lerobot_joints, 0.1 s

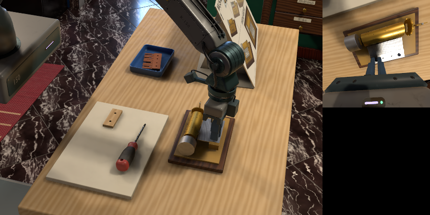R joints -15 69 -35 66 39 56 166, 708 -27 60, -1 0 -100, 16 99 0, 7. Torso joints 596. Base. Camera 825 -1094 898, -20 79 -58, 96 27 4
{"j1.pos": -15.2, "j2.pos": 68.8, "j3.pos": -34.6, "j4.pos": 66.3, "j5.pos": 39.2, "j6.pos": 56.3, "j7.pos": 166.1, "grip.pos": 7, "t1.pos": 595.9, "forward.pos": 0.0, "left.pos": 0.0, "turn_left.pos": 0.0}

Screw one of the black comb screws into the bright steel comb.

{"j1.pos": -15.1, "j2.pos": 68.8, "j3.pos": -34.4, "j4.pos": 66.3, "j5.pos": 39.0, "j6.pos": 56.3, "j7.pos": 165.3, "grip.pos": 4, "t1.pos": 595.9, "forward.pos": 0.0, "left.pos": 0.0, "turn_left.pos": 0.0}
